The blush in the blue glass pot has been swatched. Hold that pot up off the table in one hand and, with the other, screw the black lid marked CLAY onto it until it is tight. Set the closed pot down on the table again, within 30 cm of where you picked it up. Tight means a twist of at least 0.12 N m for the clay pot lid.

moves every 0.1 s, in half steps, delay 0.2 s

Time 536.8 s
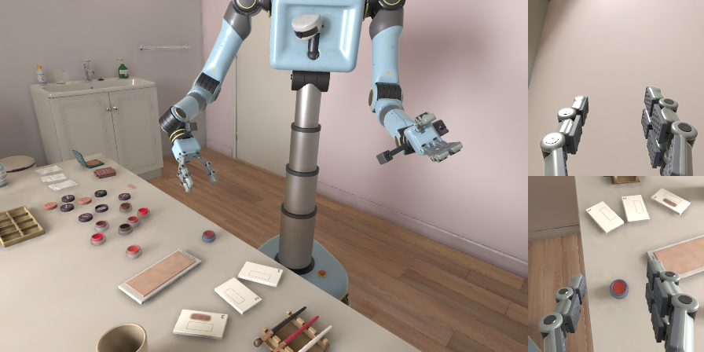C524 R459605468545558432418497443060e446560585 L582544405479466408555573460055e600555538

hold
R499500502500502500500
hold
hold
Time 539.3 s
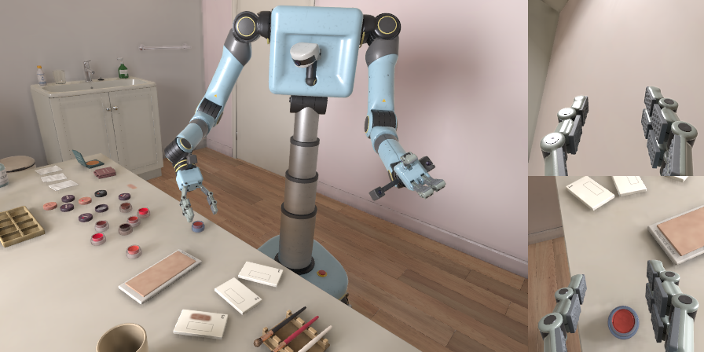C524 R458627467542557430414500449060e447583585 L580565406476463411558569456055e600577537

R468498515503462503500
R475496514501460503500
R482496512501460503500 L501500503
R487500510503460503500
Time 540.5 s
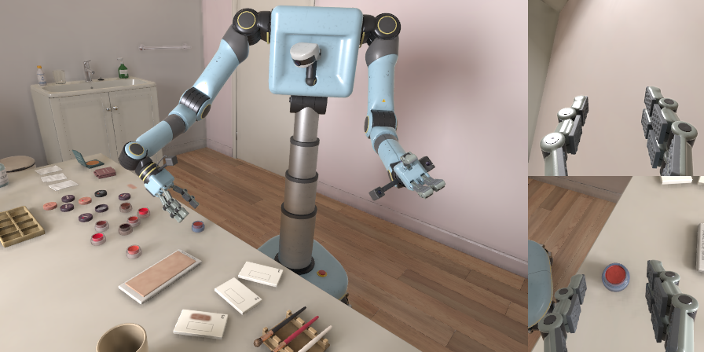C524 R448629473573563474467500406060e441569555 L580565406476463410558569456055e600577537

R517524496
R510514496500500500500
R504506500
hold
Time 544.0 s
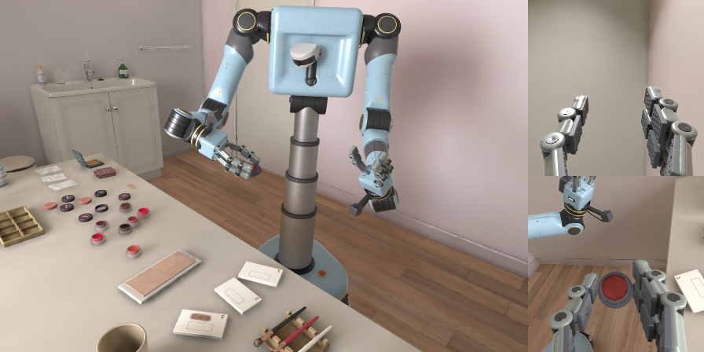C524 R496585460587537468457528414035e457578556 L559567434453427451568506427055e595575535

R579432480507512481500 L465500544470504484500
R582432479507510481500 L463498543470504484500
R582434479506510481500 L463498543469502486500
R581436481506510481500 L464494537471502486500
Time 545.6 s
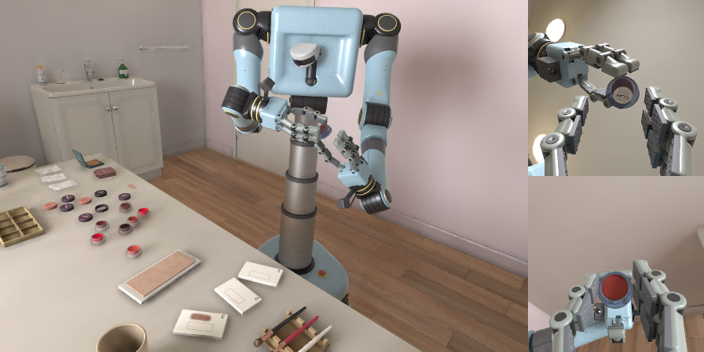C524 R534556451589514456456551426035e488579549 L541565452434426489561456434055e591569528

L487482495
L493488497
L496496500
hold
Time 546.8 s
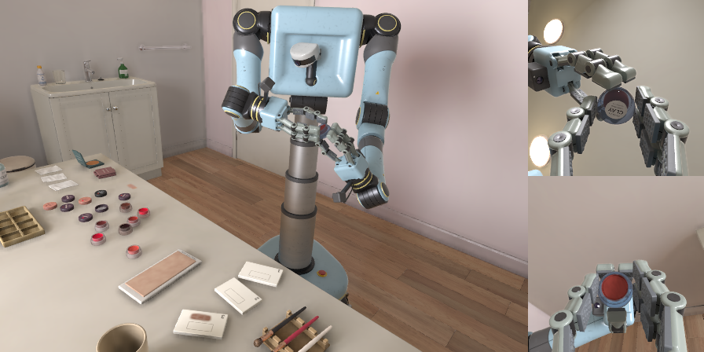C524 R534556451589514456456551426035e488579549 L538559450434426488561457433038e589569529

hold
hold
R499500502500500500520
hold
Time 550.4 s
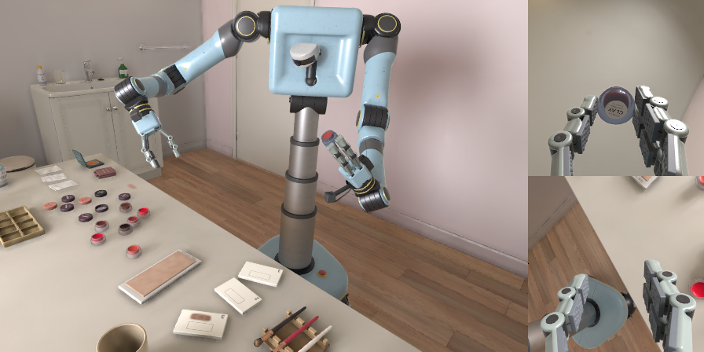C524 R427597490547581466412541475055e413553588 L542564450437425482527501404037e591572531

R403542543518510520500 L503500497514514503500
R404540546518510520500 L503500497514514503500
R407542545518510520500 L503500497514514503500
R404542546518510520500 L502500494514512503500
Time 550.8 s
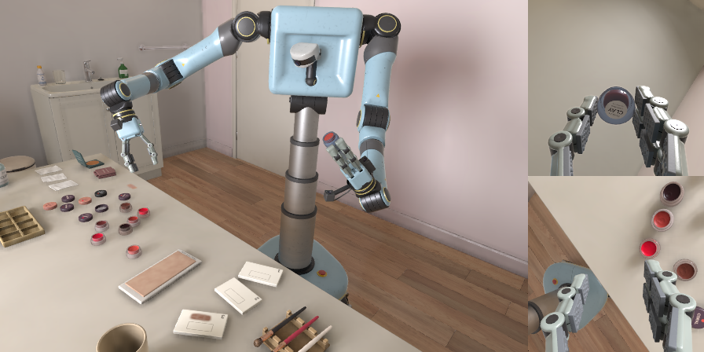C524 R407606498534590474406531486055e410549590 L543564449437425480518511402037e591572532

R404542546518510520500 L501498496514512503500
R406542546518510520500 L501500496513512505500
R409544545518510520500 L501500496513512505500
R410546546519510523500 L501498496512512503500
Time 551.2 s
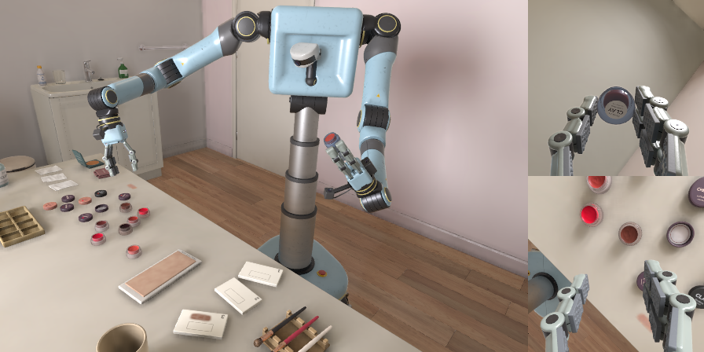C524 R388614508520597484402520496055e410548589 L543564448437425479509521403037e592572532

R414550543517510522500 L501498496510510502500
R422554540514508519500 L501500498508508501500
R441552530509506514500
R467544517505504509500
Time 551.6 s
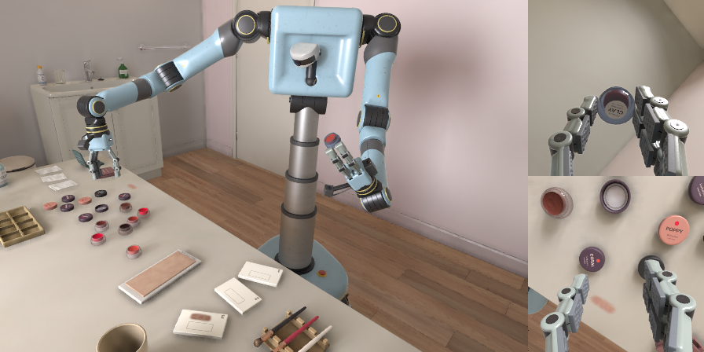C524 R369624518506600495400507505055e412551583 L543564447437426477500529404037e592572532

R489528506 L502498501
hold
R501502498
hold
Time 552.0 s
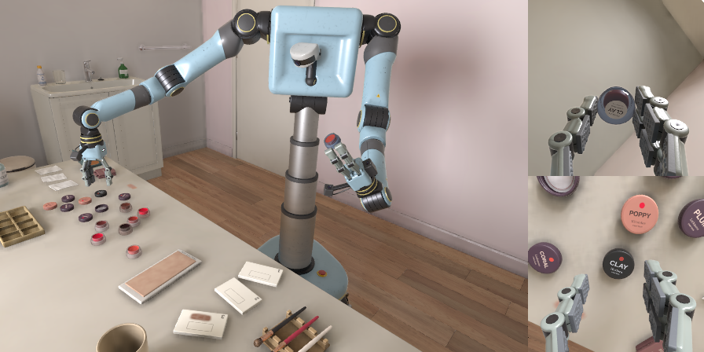C524 R360632522501600500400501508055e415553576 L543564447437426477498531405037e592572532

hold
R498514499
R496530499500498500500
R499536497
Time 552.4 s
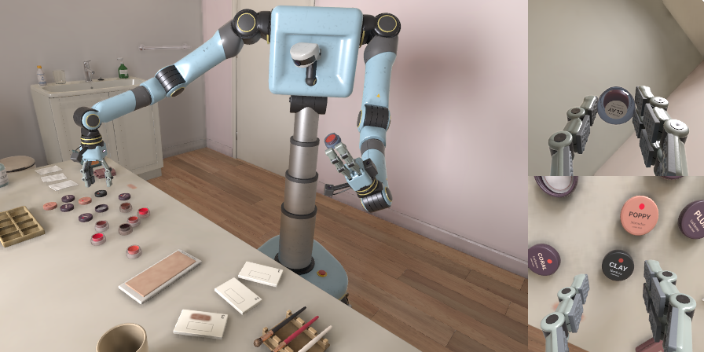C524 R360633522500600500400500508055e415553576 L543564447437426477498531405037e592572532

R499532497
R500524500501500503500
R500514500
R500506500
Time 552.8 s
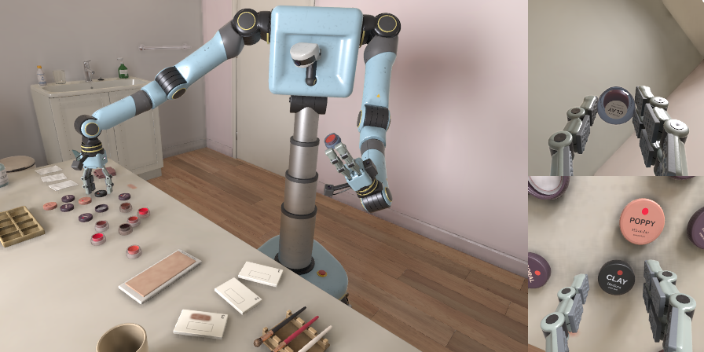C524 R360640522500600500400501507055e417554569 L543564447437426477498531405037e592572532

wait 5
R499498502
hold
hold
hold
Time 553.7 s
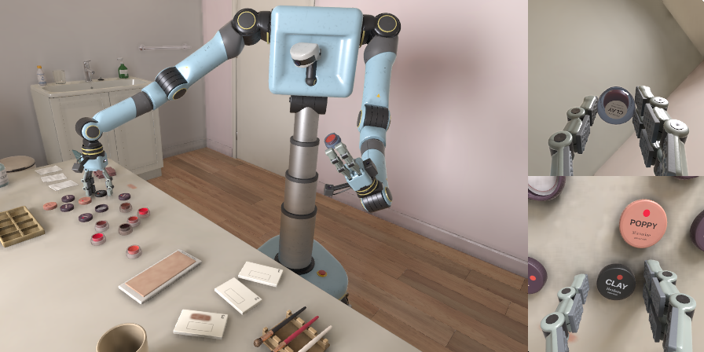C524 R360641522499600500400499507055e418554567 L543564447437426477498531405037e592572532

R500500500500500500460
R500500500500500500460
R502498501500500500460
R500498500500500500460
R499498502500500500490
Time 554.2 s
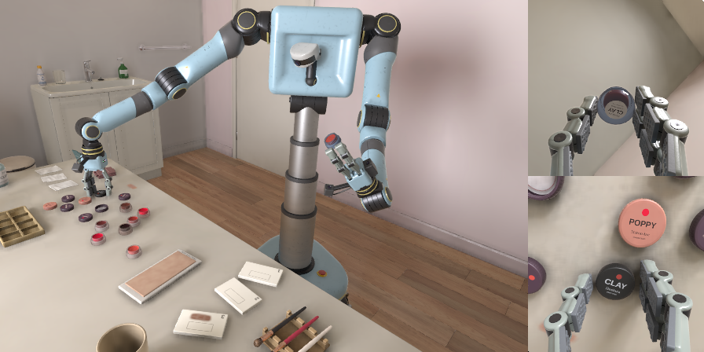C524 R360642522500600500400500507043e418554566 L543564447437426477498531405037e592572532

R500500500500500500490
R500498500500500500490
hold
hold
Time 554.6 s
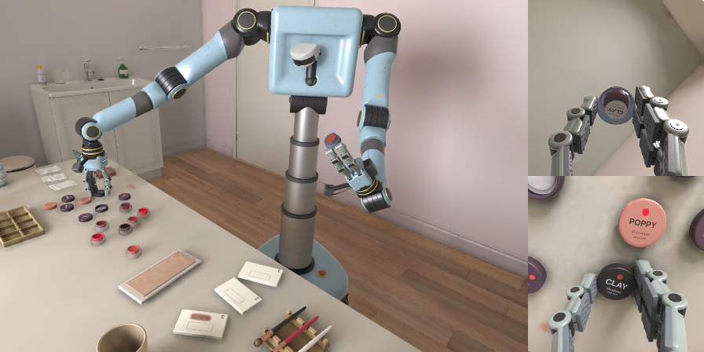C524 R360641522500600500400500507038e418554567 L543564447437426477498531405037e592572532

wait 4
R506478496
R515458489500498500500
R533448477497492497500
R549448464494484493500
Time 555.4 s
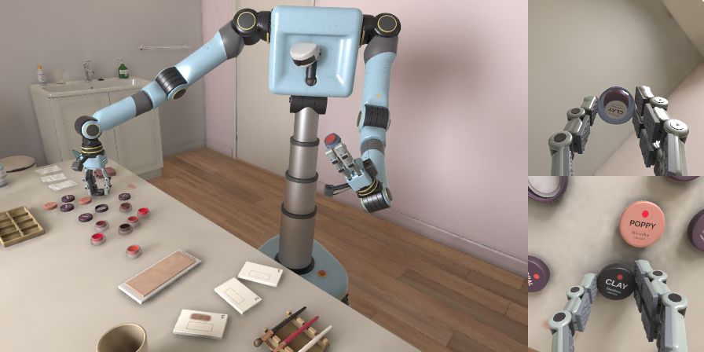C524 R360639521499600501400499507038e418554568 L543564447437426477498531405037e592572532

R555456460493474491500
R555464460491468490500
R554470461490464487500
R554472461488462487500
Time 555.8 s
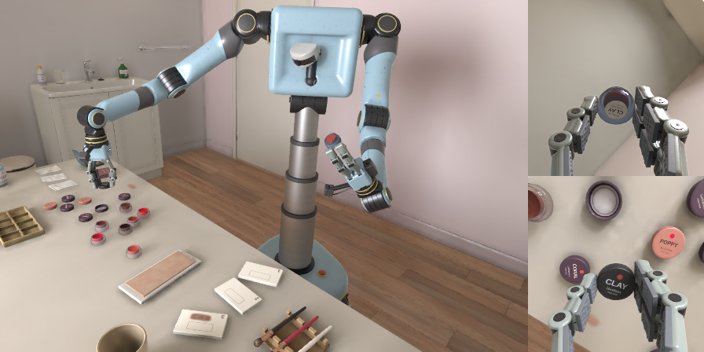C524 R369629514503600497400503494038e416555577 L543564447437426477498531405037e592572532

R555474460487462488500
R555476460488464491500
R557476460488464491500
R557476460487464490500
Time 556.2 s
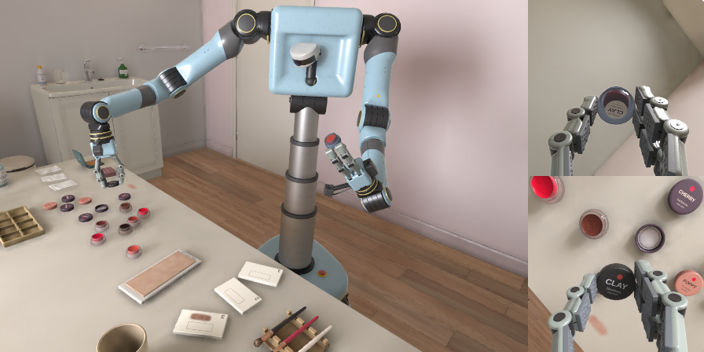C524 R380624506512599491406508468038e416555578 L543564447437426477498531405037e592572532

R557476460487464490500
R557478460488464491500
R558478463488464491500
R558478463486464492500
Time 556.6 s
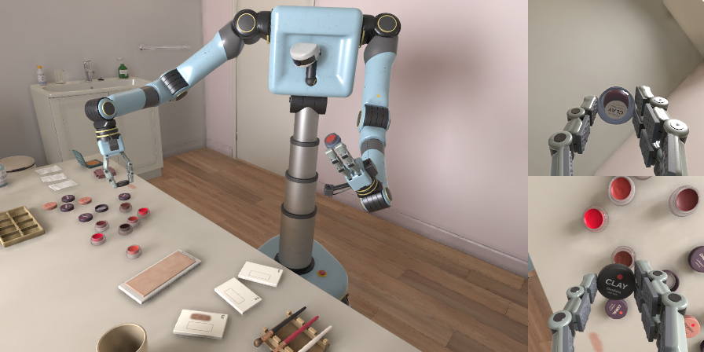C524 R392619497521597487418510444038e418557576 L543564447437426477498531405037e592572532

R558476463486464492500
R558476463486464492500
R561476462485464494500
R560478464485464494500
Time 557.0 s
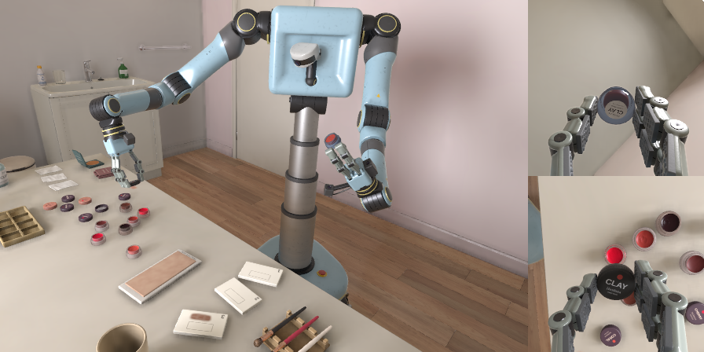C524 R404615490529594484435507424038e420559571 L543564447437426477498531405037e592572532

R559476465485464494500
R559476465485464494500
R559476465485466494500
R559478465485466494500
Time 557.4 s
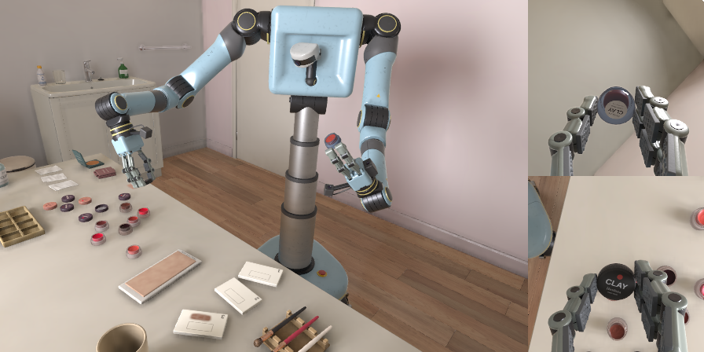C524 R416610482537591483457501410038e425561566 L543564447437426477498531405037e592572532

R559476465483464493500
R560476468483464495500
R560476468483466495500
R559474470483466495500
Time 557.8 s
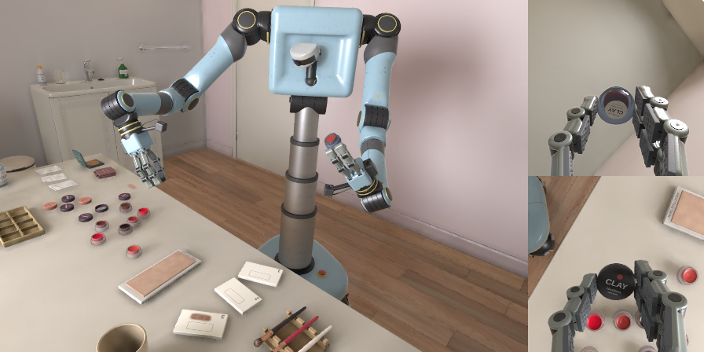C524 R428605475545588484482491402038e430563559 L543564447437426477498531405037e592572532

R559474470483466495500
R559474470483466495500
R559476470483466495500
R559474472483466495500
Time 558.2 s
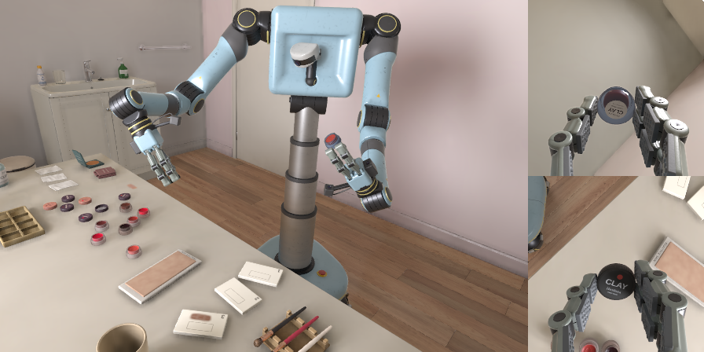C524 R440600468551585485505479402038e435563553 L543564447437426477498531405037e592572532

R561474473482466497500
R561474473482466497500
R560472474481466494500
R560472474481466494500
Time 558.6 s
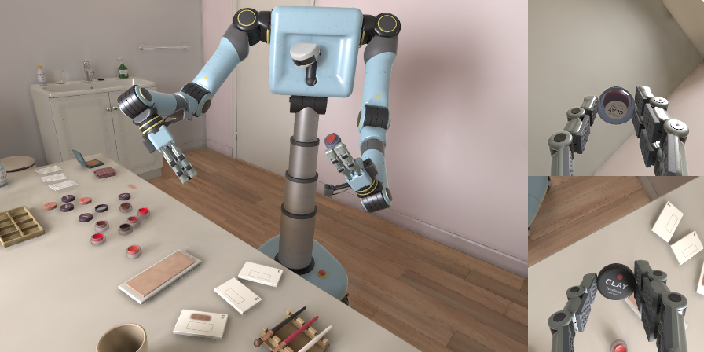C524 R452595462556582487528467410038e442563546 L543564447437426477498531405037e592572532

R559472476480466496500
R559472476480466496500
R559472476480468496500
R559470476480468496500
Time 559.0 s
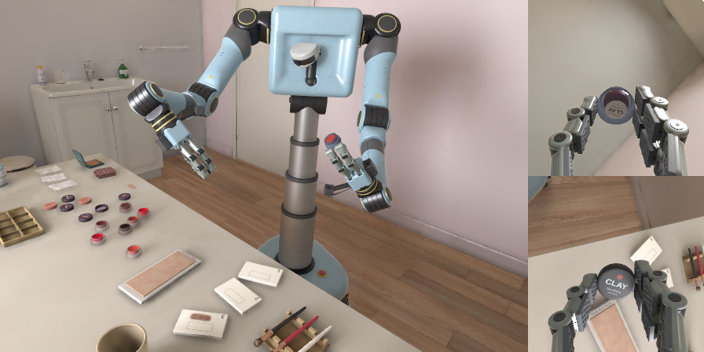C524 R465590457561578491547454425038e449561538 L543564447437426477498531405037e592572532

R559472481480466496500
R559472483480466496500
R559470481480468496500
R559470481480468496500
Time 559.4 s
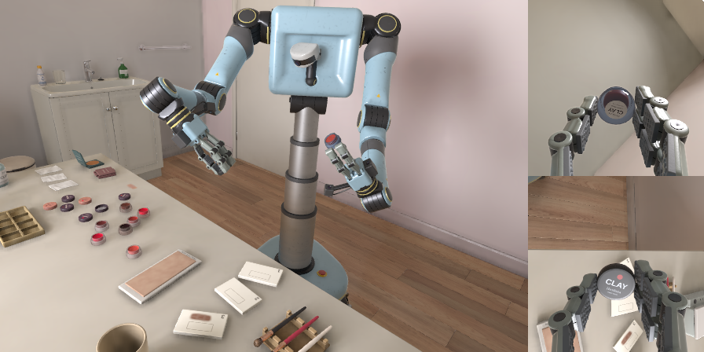C524 R477584452565576495562444445038e456558532 L543564447437426477498531405037e592572532

R559470483480468496500
R558468484480466496500
R557468486480466496500
R559468487480468496500
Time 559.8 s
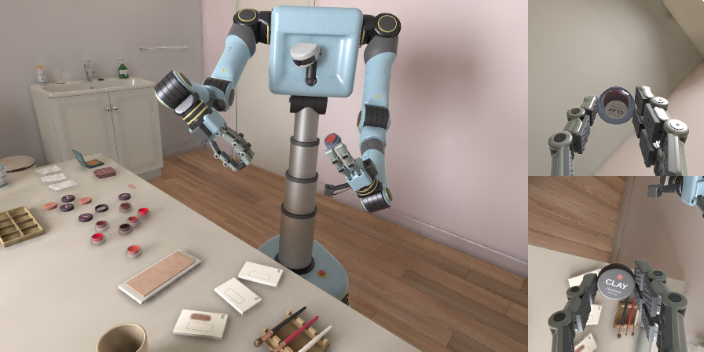C524 R489578448567574500570436469038e464554526 L543564447437426477498531405037e592572532

R558468489480468496500
R558468491480468496500
R558468491480466496500
R557468493480466496500
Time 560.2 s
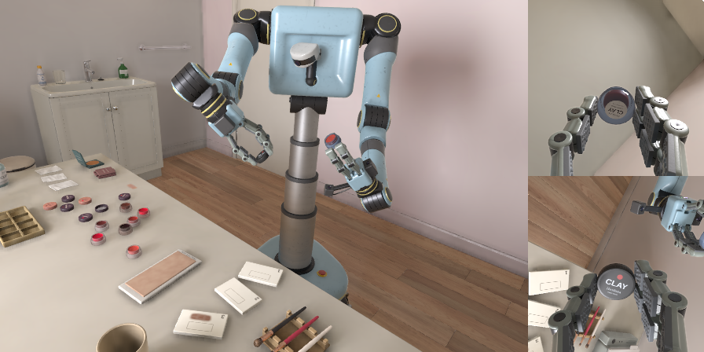C524 R501572446568573506573432496038e471548520 L543564447437426477498531405037e592572532

R557466493480468496500
R558466495480468496500
R556466499480468496500
R556466501480466496500
